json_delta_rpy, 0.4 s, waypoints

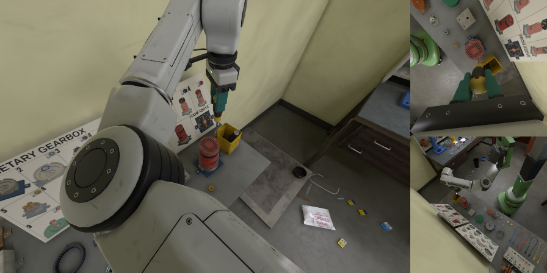R 872 111 354, 0 0 -100, 98 21 0, 31. Base. Head -6 52. Camera 517 187 651, 61 -6 -79, -10 -99 0

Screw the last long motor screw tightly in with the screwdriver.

{"arm": {"position": {"x": -1.5, "y": -1.4, "z": -0.3}, "rotation": {"roll": 0.0, "pitch": 0.0, "yaw": 56.5}, "grip": 0.23}}
